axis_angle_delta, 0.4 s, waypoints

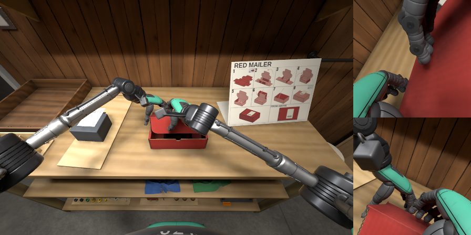R 467 28 1004, 20 37 -91, 96 8 25, 65, tips 15 5 124, 21 86 125, 4 85 125, -13 86 122, -27 88 109. L 545 90 929, -10 -2 -99, -65 76 5, 96, tips 15 12 123, 20 -106 124, 4 -106 125, -13 -107 121, -27 -101 104. Base. Head 0 45. Camera 97 0 1402, 69 0 -73, 0 -100 0

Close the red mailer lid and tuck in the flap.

right position: 0.4 0.0 -0.4; rotation: 0.04 0.73 -0.69 0.4; gripper: 5.0; thumb: -0.1 0.6 0.0; index: 0.0 0.0 0.0; middle: 0.0 0.0 0.0; ring: 0.0 -0.1 0.0; little: 0.0 0.0 0.0
left position: 0.0 0.0 0.0; rotation: -0.19 0.42 -0.89 0.1; thumb: 0.0 0.0 0.0; index: 0.1 0.0 0.1; middle: 0.0 0.0 0.0; ring: 0.0 0.0 0.0; little: -0.1 -0.3 -0.1
base: 0.0 0.0 0.0
